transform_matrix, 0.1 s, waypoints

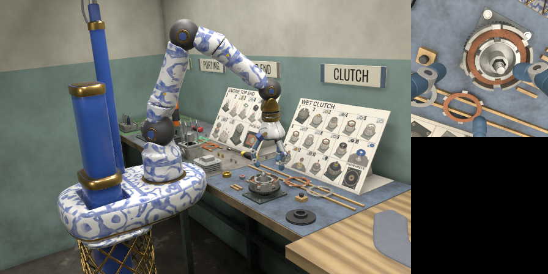R 365 -233 121, 0 0 -100, 7 100 0, 81, tips 0 -49 146, 42 25 147, -42 24 146. Base. Camera -453 -1221 580, 48 84 -27, 86 -51 -8
matrix: -0.997 0.072 -0.002 0.365 0.072 0.997 -0.002 -0.233 0.002 -0.002 -1.000 0.121; gripper: 0.081; thumb: 0.000 -0.049 0.146; index: 0.042 0.025 0.147; middle: -0.042 0.024 0.146
base: 0.000 0.000 0.000

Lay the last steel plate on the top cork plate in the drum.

matrix: -0.979 0.204 -0.005 0.409 0.204 0.979 0.001 -0.266 0.005 0.000 -1.000 0.119; gripper: 0.079; thumb: 0.000 -0.047 0.147; index: 0.042 0.024 0.146; middle: -0.041 0.024 0.146
